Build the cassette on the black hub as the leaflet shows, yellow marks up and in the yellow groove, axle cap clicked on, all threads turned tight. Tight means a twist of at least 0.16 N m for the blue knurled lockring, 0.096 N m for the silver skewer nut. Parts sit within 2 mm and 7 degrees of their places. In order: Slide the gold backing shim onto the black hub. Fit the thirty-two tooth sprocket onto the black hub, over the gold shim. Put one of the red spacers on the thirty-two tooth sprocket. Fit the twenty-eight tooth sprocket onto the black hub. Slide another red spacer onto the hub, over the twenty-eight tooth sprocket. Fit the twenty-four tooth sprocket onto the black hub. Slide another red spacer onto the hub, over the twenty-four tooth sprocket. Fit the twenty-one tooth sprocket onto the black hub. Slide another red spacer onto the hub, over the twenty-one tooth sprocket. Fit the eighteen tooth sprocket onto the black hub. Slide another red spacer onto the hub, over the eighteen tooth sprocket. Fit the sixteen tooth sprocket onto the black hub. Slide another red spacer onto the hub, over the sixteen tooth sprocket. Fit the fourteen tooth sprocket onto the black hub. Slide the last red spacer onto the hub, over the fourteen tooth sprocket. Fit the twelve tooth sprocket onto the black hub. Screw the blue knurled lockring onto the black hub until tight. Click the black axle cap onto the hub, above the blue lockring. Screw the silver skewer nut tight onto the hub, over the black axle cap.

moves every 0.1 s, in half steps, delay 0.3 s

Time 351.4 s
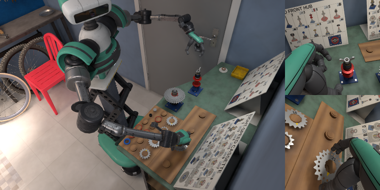C548 R524734371501600501580499560084t515498625i524597625m507598625r490542558l478541553e433648358 L562688494481591462412500547040t515491617i515415618m506457575r491460566l479461560e489662581

R501458577500534500500
R504464588502534502500e510474504 Le500500498
R504466596502536502500
R504464598500538500500
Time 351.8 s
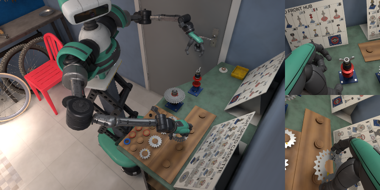C548 R524720377501600500590499543084t515498625i523597625m506598625r490542558l478541553e428637356 L562688494481591462412500547040t515491617i515415618m506457575r491460566l479461560e489662581

R504462600500540498500
R505462600500540498500
R504464596500540500500e566488529
R505470592500538500500
